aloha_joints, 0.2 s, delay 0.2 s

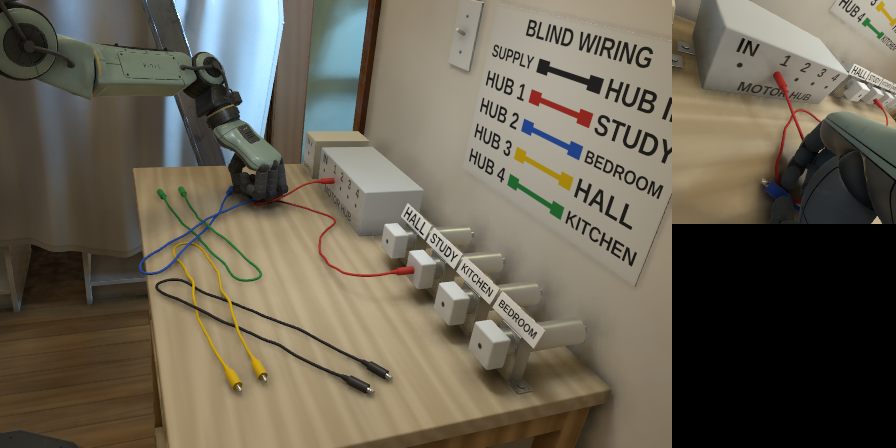R joints -31 11 72 -37 -76 84, 565 155 840, 0 0 -100, 69 -72 0, 2, tips 22 40 129, 24 71 130, 8 52 89, -14 48 79. Torso joints 827. Base. Camera 314 -866 1315, 35 83 -44, 94 -34 11
[-0.536, 0.193, 1.252, -0.644, -1.330, 1.461, 0.02, 0.022, 0.040, 0.129, 0.024, 0.071, 0.130, 0.008, 0.052, 0.089, -0.014, 0.048, 0.079, 0.827, 0.000, 0.000, 0.000]

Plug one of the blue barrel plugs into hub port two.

[-0.537, 0.194, 1.249, -0.643, -1.329, 1.462, 0.03, 0.022, 0.036, 0.129, 0.025, 0.065, 0.131, 0.008, 0.052, 0.089, -0.014, 0.048, 0.079, 0.827, 0.000, 0.000, 0.000]
